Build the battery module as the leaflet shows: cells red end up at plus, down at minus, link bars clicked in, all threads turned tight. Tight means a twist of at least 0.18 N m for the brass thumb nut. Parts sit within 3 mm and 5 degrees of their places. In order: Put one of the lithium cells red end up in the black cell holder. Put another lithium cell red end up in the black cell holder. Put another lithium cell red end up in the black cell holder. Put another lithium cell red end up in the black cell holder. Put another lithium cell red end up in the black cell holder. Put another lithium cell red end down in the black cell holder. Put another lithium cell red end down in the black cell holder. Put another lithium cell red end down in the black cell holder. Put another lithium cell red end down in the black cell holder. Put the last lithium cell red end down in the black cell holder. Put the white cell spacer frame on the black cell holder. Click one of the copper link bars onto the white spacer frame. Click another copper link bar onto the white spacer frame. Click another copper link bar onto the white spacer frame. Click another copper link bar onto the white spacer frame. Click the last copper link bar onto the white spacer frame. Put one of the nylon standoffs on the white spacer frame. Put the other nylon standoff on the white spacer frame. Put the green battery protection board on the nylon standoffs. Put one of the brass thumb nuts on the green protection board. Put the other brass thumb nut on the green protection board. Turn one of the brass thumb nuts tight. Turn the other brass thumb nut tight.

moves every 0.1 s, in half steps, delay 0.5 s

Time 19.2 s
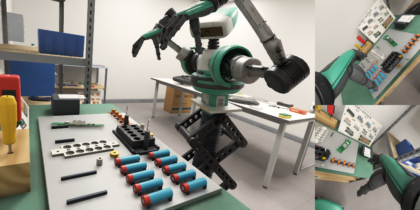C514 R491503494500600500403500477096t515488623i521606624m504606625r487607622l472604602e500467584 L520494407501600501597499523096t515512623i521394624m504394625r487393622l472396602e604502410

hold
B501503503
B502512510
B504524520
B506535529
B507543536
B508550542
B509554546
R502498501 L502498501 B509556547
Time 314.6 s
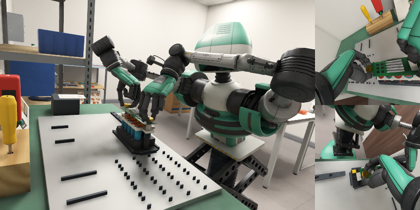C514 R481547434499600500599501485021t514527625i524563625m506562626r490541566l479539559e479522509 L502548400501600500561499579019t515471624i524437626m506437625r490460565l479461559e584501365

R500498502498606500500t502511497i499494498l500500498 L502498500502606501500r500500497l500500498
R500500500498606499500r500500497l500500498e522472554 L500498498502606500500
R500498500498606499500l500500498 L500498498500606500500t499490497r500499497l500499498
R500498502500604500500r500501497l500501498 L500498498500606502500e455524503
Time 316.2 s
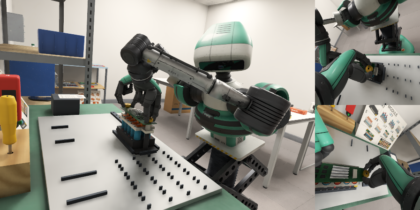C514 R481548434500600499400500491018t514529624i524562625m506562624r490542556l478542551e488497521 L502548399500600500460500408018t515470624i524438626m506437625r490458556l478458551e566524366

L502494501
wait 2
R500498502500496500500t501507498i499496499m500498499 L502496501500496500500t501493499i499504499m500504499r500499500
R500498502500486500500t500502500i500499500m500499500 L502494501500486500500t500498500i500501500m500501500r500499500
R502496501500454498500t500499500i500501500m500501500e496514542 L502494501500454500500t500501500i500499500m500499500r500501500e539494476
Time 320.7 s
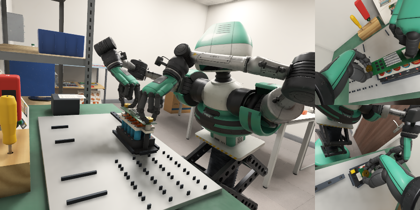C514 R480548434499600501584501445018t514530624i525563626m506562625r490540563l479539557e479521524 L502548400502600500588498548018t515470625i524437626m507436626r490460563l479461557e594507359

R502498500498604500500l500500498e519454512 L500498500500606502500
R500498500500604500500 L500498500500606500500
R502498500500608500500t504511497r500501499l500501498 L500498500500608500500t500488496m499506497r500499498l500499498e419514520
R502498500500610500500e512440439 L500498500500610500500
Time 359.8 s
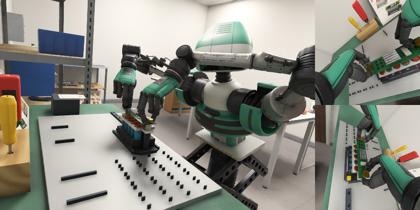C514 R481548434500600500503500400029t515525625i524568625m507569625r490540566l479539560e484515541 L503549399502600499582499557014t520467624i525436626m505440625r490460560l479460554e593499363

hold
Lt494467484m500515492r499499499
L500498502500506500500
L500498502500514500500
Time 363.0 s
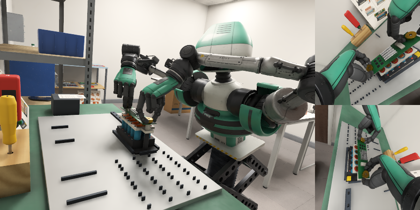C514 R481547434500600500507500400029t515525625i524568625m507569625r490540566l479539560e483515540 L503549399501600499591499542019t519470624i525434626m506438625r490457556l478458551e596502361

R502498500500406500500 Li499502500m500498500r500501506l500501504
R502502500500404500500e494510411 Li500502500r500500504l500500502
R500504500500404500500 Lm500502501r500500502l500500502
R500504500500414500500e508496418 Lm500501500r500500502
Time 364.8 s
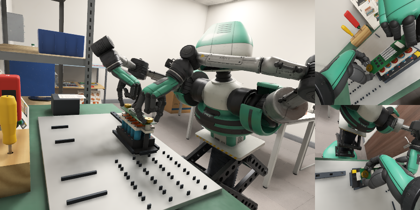C514 R481547434500600500600500495029t515525625i524568625m507569625r490540566l479539560e480520507 L503549399501600499591499541030t516476624i524431625m506431625r490460566l478461560e596502361

R500500500500542500500t503524493i498489497m499492496r500500498l500501498
R500500502500572500500t505535487i497482494m499487493r500500497l501500497
R500498502500586500500t505530489i498484495m500490495l501500497e498496583
R502498501500590500500t509532487i497483493m500489495r500500497l501500497
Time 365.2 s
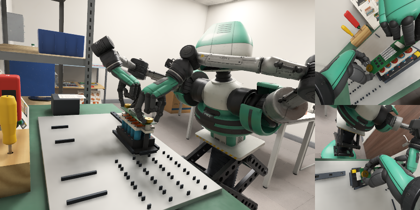C514 R481547434500600499600500490021t514527625i524563626m507563625r490540566l479539560e479520508 L503549399501600499591499541030t516476624i524431625m506431625r490460566l478461560e596502361

R502498500498590500500t514534485i496481492m499487493r500500497e510488582
R502498500498584500500t517535484m499486493l500500498
R502498501500554500500t519534484i495479491m499485493r500500497l500500498
R505498503500522500500t513527488i496481493m500494498l500500498
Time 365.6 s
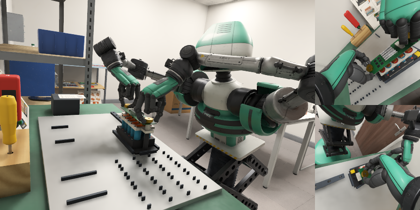C514 R481548434500600500589500454014t509531624i524562626m506560624r490540564l479539558e478521521 L503549399502600499591499541030t516476624i524431625m506431625r490460566l478461560e596502361

R505500503500508500500t512523491i496483494m499495499r500500497l500501498 Lt499499500
R503500503500506500500t512519493i497485495m499497500l500501498 Li500498501
Rt512513496i497487496m500499500r499501498
R505500503t512508499i498490497m500500501l500501499 Li500498501
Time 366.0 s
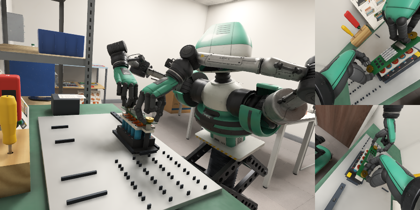C514 R481548433500600500545500411001t505541621i525560625m506552620r491540561l479539555e481518534 L503549399501600499591499541029t516476624i524433625m506431625r490460566l478461560e596502361

Rt511504500i498492498m500502501l500501499
Rt511502501i498493498m500503502r500501499 Li500497500
R500498502500500500500t511501501i498494498m500503501r500502499
Rr500502500
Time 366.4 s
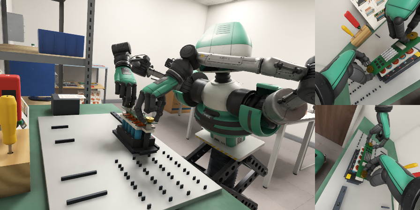C514 R481547433500600499538499407000t504542621i525560626m505553622r491540558l479540552e481518535 L502549399501600499591499541029t515475624i524432625m506431625r490460566l478461560e596502361

R502500501l500500501
Rr500500501
hold
hold
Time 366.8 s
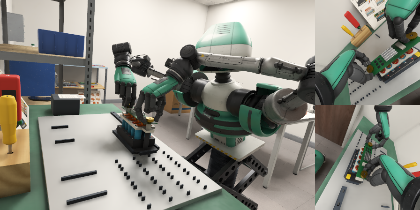C514 R480547433500600499538499407003t504540622i525560626m506556624r490541556l478541551e481518535 L503549399501600499591499541029t515475624i524431625m506431625r490460566l478461560e596502361

Rt510502500
Rt510498501i499498499m501503501r500500502l501500501
Rt510491502i499504500m501508502r500497503l501497503
Rt510487502i500508499m501511501r500500505l500499504
Rt510487502i500508500m500509501r500499504l500499503
Rt510490501l500500502 Li501498501
R502498501t507495500r500500502l500500502 Li500501500
Rt503498500m500501500r500500502
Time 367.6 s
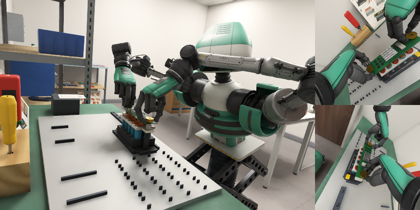C514 R480547433500600499537498407006t506538622i524561626m506558624r490542558l478541553e481518535 L503549399501600499591499541029t515475624i524431625m506431625r490460566l478461560e596502361

Rt499501500r500500502l500500502
Rt497503500r500500502 Li500501500
hold
Rr500500501l501500501
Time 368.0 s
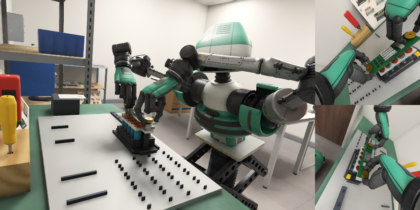C514 R481547433501600499538499407030t516523624i524569626m506568625r490540563l478539556e481519536 L503549399501600499591499541030t515475624i524429626m506431625r490460566l478461560e596502361

hold
Rt499499500i500502500m500502500
hold
Rm500501500
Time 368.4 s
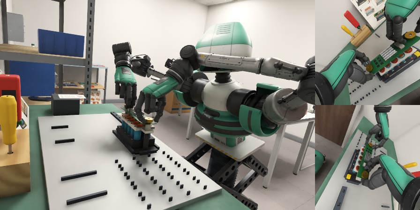C514 R481547433500600499538499407030t516524624i524569626m506569625r490541566l478539559e481518535 L503549399501600499591499541029t515475624i524431626m506431625r490460566l478461560e596502361

hold
Ri500502500
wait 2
R502496501i500502500
R503492503502500501500
R502484501i500502500
R502478500i500499500
R502484500i500499500
hold
R500498502
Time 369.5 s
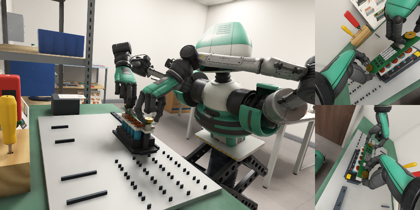C514 R481547434500600499538499407032t515523624i524571625m506570625r490541566l479539559e481518535 L503549399501600499591499541029t515475624i524431626m506431625r490460566l478461560e596502361

hold
hold
R500500500
R500498500500486500500
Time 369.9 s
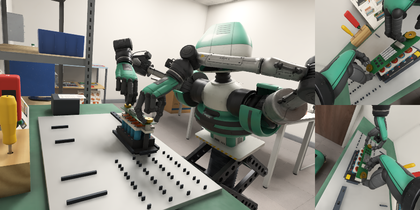C514 R481544434500600500538500407032t515523624i524570625m506570625r490541566l479539559e481517535 L503549399501600499591499541029t515475624i524431626m506431625r490460566l478461560e596502361

R500496500500464500500
R500494500500450500500
R500492498500448500500e493500456
R500492498500446500500e494500452
R500492500500446500500e495502448
R500494500502446500500e499500447
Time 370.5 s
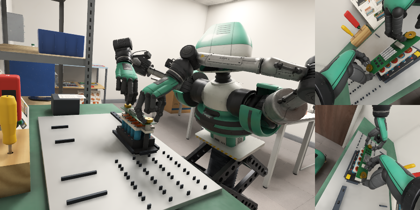C514 R481543434500600500545500411032t515523624i524570625m506570625r490541566l479539559e480518532 L503549399501600499591499541029t515475624i524431626m506431625r490460566l478461560e596502361

R500492500500446500500
R502496501500446500500
R500496500502446500500
R500500498502452500500
